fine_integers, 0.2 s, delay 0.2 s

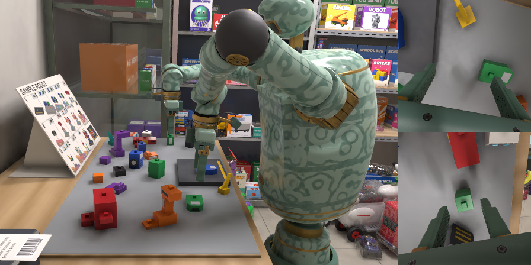R 446 -337 72, 0 0 -100, 12 -99 0, 47. L 363 139 84, 7 -1 -100, -1 100 -1, 82. Base. Camera 436 1020 416, -7 -97 -25, -100 6 5
44591,-33664,7237,31337,1958,16,4735,36338,13896,8363,-154,30698,-136,8223,0,0,0

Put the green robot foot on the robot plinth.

44589,-33670,7244,31327,1955,14,4735,37507,20222,6002,-168,31366,-49,8222,20,13,-2
